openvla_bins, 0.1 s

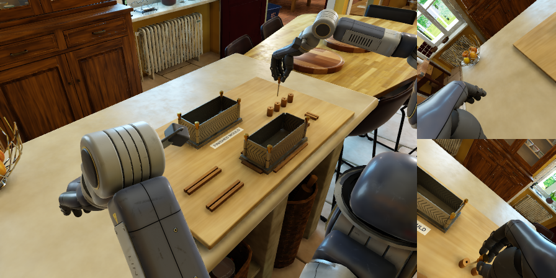R 255 -219 1087, 0 79 61, -72 -42 55, 7, tips 15 34 124, 21 58 125, 3 54 125, -13 51 121, -28 53 109. L -160 135 505, 1 80 59, 75 38 -54, 96, tips 15 12 123, 21 -106 124, 4 -106 125, -13 -107 122, -28 -104 102. Base. Camera 677, -1 -80 -60

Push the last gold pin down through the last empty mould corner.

131 136 119 129 127 129 0 128 129 128 128 128 128 128 128 128 128 128 128 128 128 128 128 128 128 128 128 128 255 128 128 128 128 128 128 128 128 128 128 128 128 128 128 128 128 128 128
